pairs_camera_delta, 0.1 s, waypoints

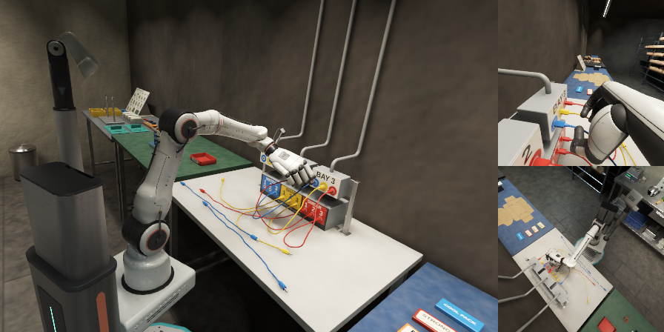R 243 75 1216, 50 77 41, 49 14 -86, 10, tips 24 44 155, 25 90 157, 9 61 105, -14 57 93, -30 55 85. Base. Camera 686, 9 -93 -35

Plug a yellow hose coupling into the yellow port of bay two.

position x=-70 y=+35 z=-60 rotation rx=+1.8 ry=+10.5 rz=+6.4 grip=-2 thumb thumb_x=+0 thumb_y=+1 thumb_z=+0 index index_x=+0 index_y=-2 index_z=+0 middle middle_x=+0 middle_y=+1 middle_z=+0 ring ring_x=+0 ring_y=+0 ring_z=+0 little little_x=+0 little_y=+0 little_z=+0 | base forward=-1 left=+0 turn_left=+0.0
